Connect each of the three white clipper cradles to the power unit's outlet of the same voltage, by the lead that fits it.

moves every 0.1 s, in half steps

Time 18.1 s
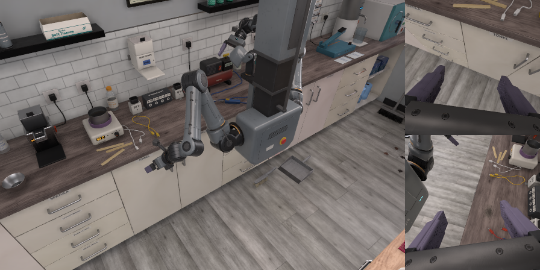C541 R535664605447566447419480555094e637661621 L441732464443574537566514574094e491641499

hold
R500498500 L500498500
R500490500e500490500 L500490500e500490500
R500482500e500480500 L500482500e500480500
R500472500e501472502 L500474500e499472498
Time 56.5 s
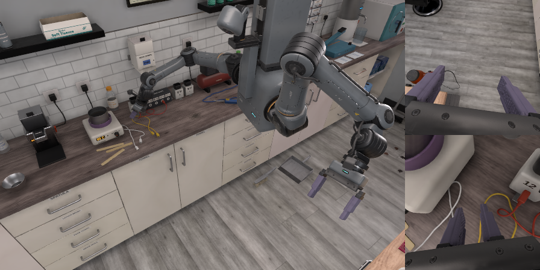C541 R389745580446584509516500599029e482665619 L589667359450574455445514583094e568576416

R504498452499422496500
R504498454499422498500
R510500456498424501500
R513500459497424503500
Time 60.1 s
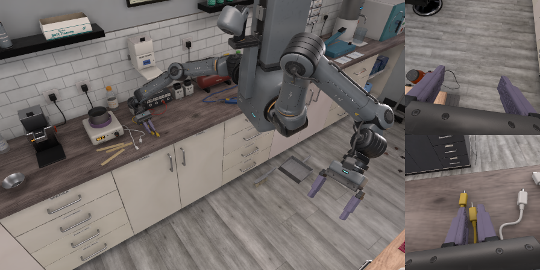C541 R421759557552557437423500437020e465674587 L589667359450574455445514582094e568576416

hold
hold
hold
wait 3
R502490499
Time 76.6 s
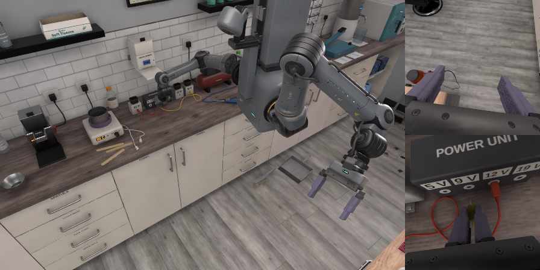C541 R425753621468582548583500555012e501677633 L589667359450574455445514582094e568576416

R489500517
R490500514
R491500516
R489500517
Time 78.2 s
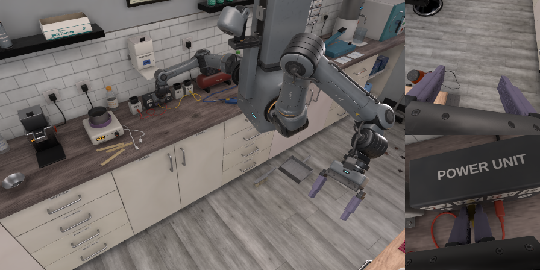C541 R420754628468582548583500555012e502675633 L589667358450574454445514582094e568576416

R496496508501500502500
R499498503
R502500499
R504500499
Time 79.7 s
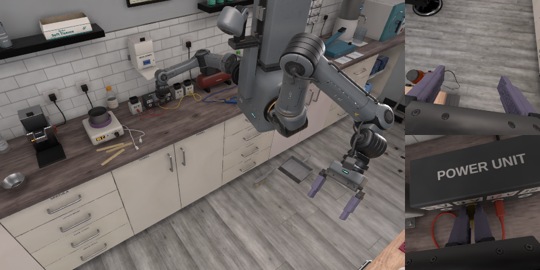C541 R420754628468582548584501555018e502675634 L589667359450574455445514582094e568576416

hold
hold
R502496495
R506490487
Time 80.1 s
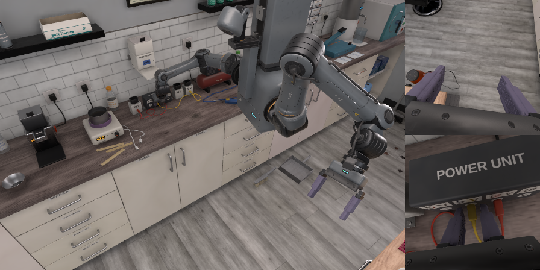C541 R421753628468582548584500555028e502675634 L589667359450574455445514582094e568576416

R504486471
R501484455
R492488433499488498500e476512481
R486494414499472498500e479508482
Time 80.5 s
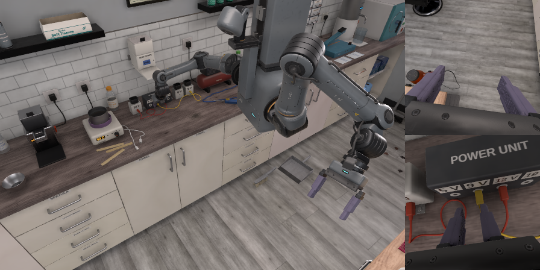C541 R421750618467582546582500558028e499677631 L589667359450574455445514582094e568576416

R479500401499452498500
R477506396499434498500
R477508402499426496500
R480506409497424497500
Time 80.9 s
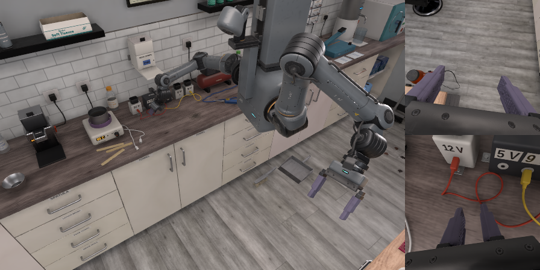C541 R415751596452583527548499588028e499678631 L589667359450574455445514582094e568576416

R479504414497424499500
R481504420498424501500
R480504422498422501500
R482502428500422500500
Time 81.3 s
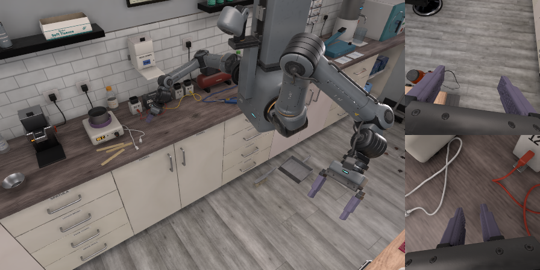C541 R411752578446584496493500600028e501676633 L589667359450574455445514582094e568576416

R483498430498424501500
R483498430498424501500
R486500433499424503500
R487498435497424503500
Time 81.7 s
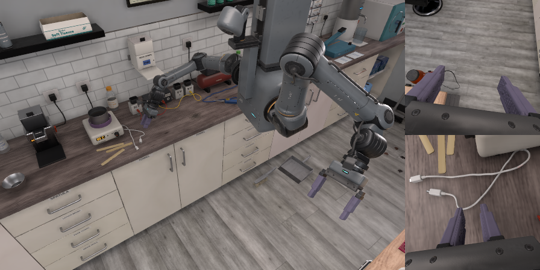C541 R407752562457584466439500579028e496679629 L589667359450574455445514582094e568576416

R488496438497424503500
R486494439497426503500
R488496438496426501500
R489496440496424501500
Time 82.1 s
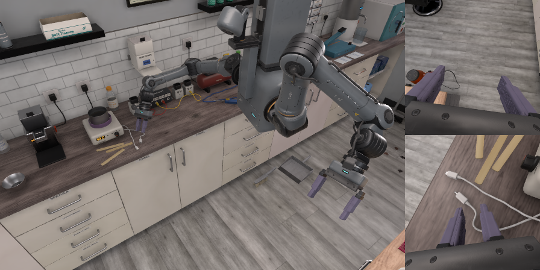C541 R404752549481582446406500534028e484682616 L589667359450574455445514582094e568576416

R491494446494432502500
R494494455496444499500e427460399
R497498463497450499500e432446389
R493496470496458501500e444446393
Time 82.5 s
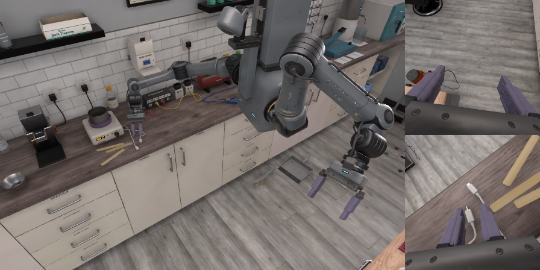C541 R403751538508579440401501488028e468675593 L589667359450574455445514582094e568576416

R494498477496468501500e463456405
R496500484499474498500e478464416
R496500484499476498500
R497498486500476500500
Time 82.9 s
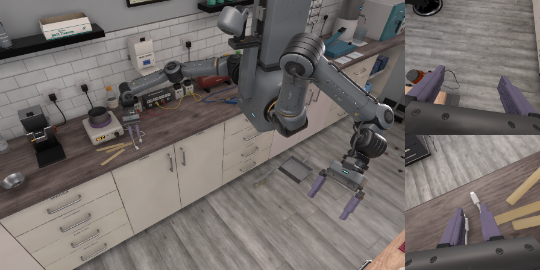C541 R401750533521578441406500466028e461667573 L589667359450574455445514582094e568576416

R497500480497472499500e498508435
R497504474497466497500e501520440
R504506475499470498500e505524456
R505510483499482498500e504522477
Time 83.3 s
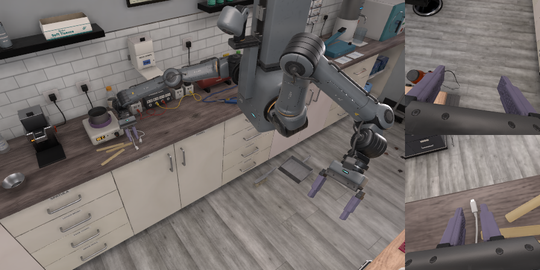C541 R401749528535577446416500446028e461670560 L589667359450574455445514582094e568576416

R502512495e503514497
R502506499e502506499
hold
hold
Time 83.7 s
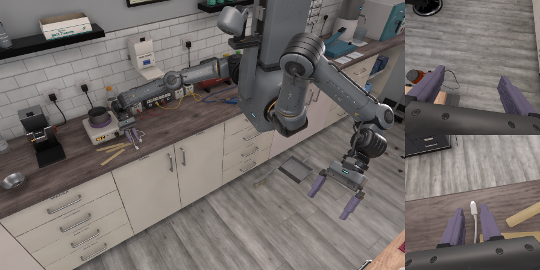C541 R401751527537576447418500443028e461672559 L589667359450574455445514582094e568576416

R501506497500498500500
R502514495e500504500
R505524492500498500500e501508504
R506526494500496500500e504516499
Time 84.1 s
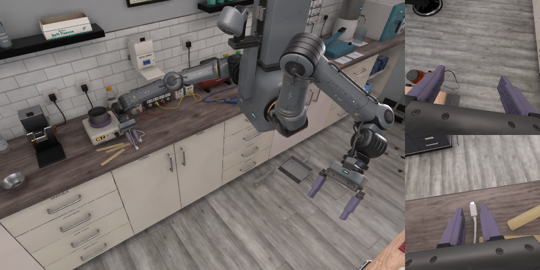C541 R402753526537576447418500442028e462674560 L589667359450574455445514582094e568576416

R506526494e505520496
R504522494e504516501
R501516496e504514501
R501510497e504512494
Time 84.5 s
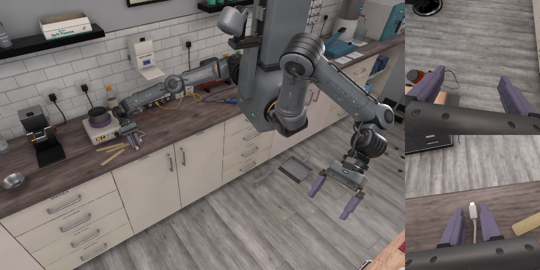C541 R403758525538576448419500441028e463678559 L589667359450574455445514582094e568576416

R501506497e502508495
Re501502497
R500500500
R500500500500500500471
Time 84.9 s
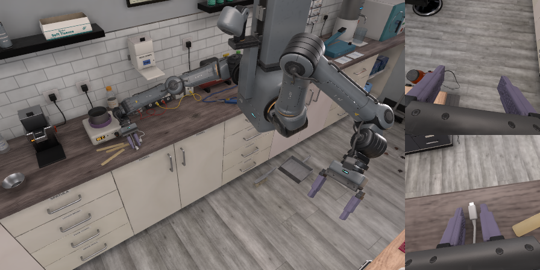C541 R403759524538576448419500441028e463679559 L589667359450574455445514582094e568576416

hold
hold
hold
hold
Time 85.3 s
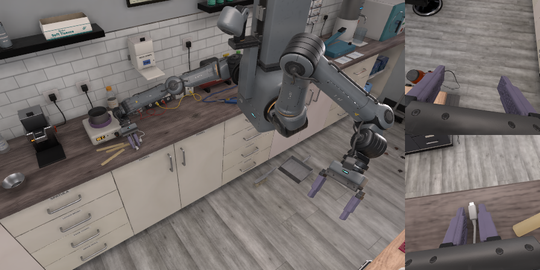C541 R403759524538576448419500441016e463679558 L589667359450574455445514582094e568576416

hold
hold
hold
R501492502
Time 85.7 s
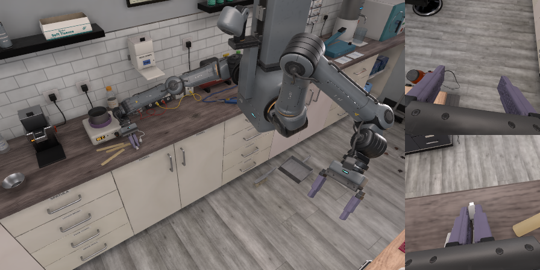C541 R403759524538576448419500441012e463679558 L589667359450574455445514582094e568576416

R504482505
R512474517500502500500
R526470531500506500500
R537474550500522500500e498424622
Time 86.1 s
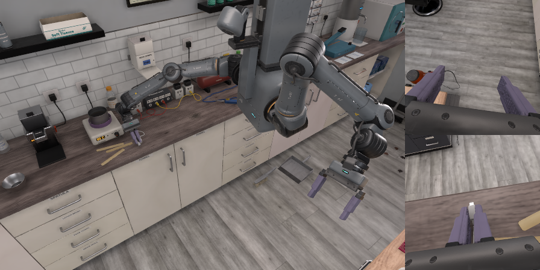C541 R407753529535576446416500445012e460666569 L589667359450574455445514583094e568576416

R547478564502536499500e524448659
R551484571502544499500
R547488570503552501500
R544494575502560499500
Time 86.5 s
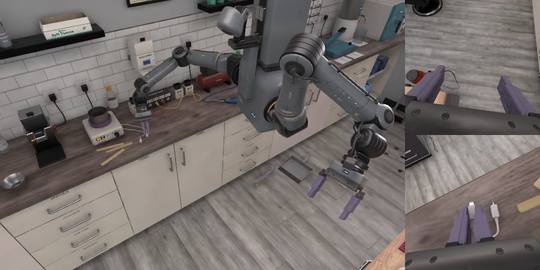C541 R417750545513578439402500479012e471659606 L589667359450574455445513583094e568576416

R545496584500568500500
R546496592500572500500
R545498594500576500500
R540500592500576500500
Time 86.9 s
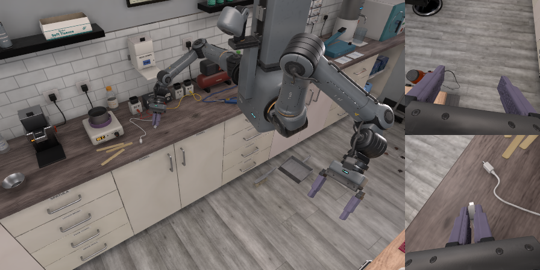C541 R427750565479578442406500534012e498659634 L589667359450574455445514583094e568576416

R540502592502576499500
R538502593502576499500
R538502593500576500500
R539502594500576500500e592490526 Le500498500
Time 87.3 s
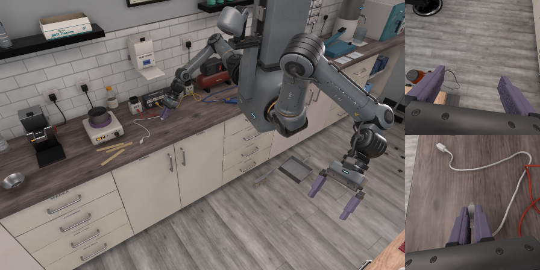C541 R436750585450579464441500581012e522656645 L589667359450574455445514582094e568576416

R537504595500576500500e582494519
R536504593498576501500e568492511
R539504594500576500500e557494509
R539502596500576500500e545494507
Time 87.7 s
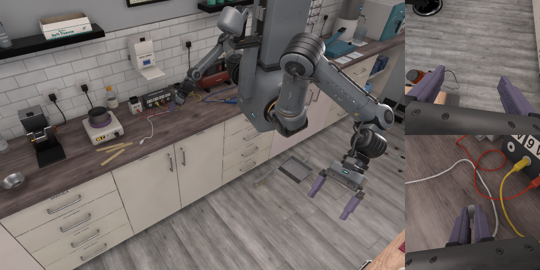C541 R445751606438578497495501600012e538655648 L589667359450574455445514582094e568576416

R539502596501576502500e535496502
R539504596503576501500e521504499
R542504598503578501500
R545504599503576501500
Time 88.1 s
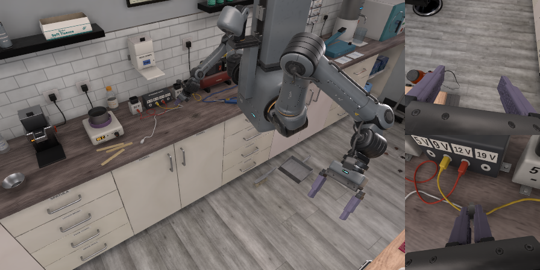C541 R455751627446578532552500586012e544655648 L589667359450574455445514582094e568576416

R544504597503570501500
R537504591503562501500e487518498
R527506575502546499500
R517508558502530499500
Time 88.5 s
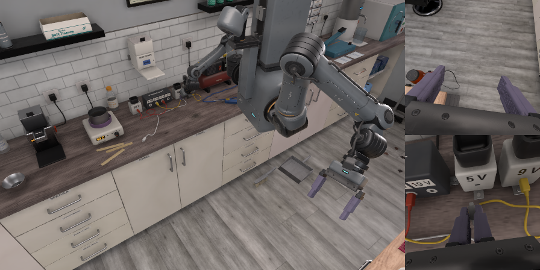C541 R463752645462577552581500558012e543657648 L589667359450574455445514582094e568576416

R504506539502514499500
R497504520499504498500
R496502508
R498500501500500500500
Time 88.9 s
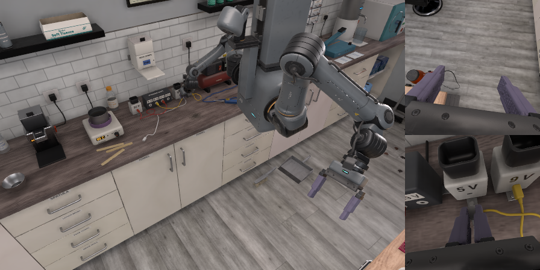C541 R463753649465577554584500555012e542657648 L589667359450574455445514582094e568576416

hold
hold
R496500506
R491500512
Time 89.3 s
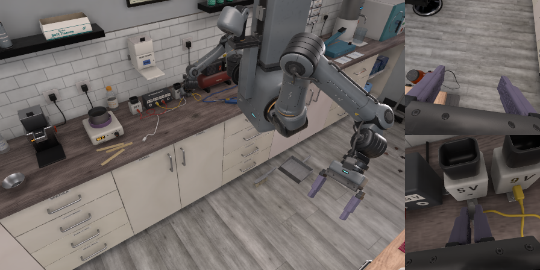C541 R462753650465577554584500555012e542657648 L589667359450574455445514582094e568576416

R490500514
R490500514
R491500512
R493500509
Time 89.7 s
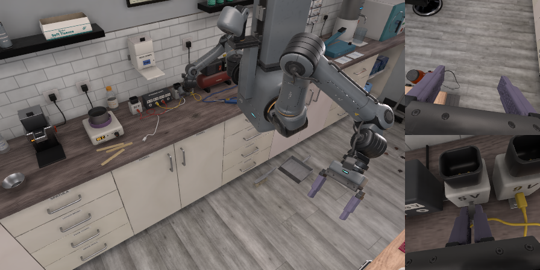C541 R460753652465577554584500555012e541657648 L589667359450574455445514582094e568576416

R495500508
R493498511
R492498514503500501500
R489498517
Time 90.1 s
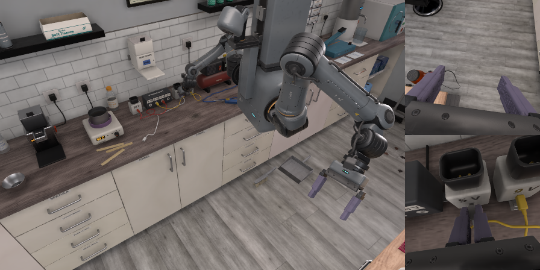C541 R460753653465577553583500555012e541657648 L589667359450574455445514582094e568576416

R488496519503502503500
R489496517
R491496516504500505500
hold
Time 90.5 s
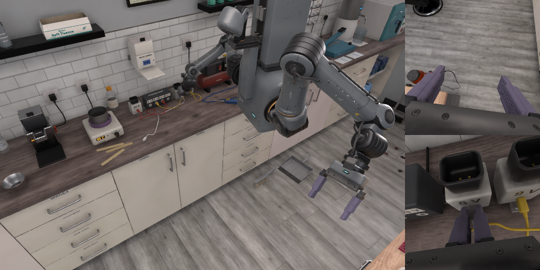C541 R459753654464577553583500555012e541656648 L589667358450574454445514582094e568576416

hold
R493496511
R496498506503502501500e498506501
R499498503
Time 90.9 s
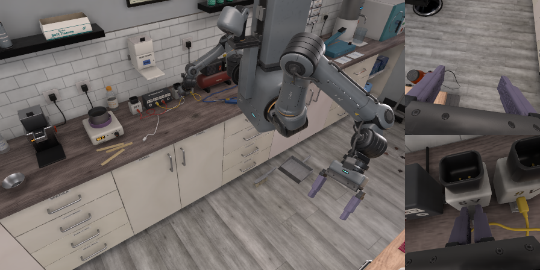C541 R459753654465577553584500555012e542657648 L589667359450574455445514582094e568576416

R502500499
R503500497500500500500
hold
hold
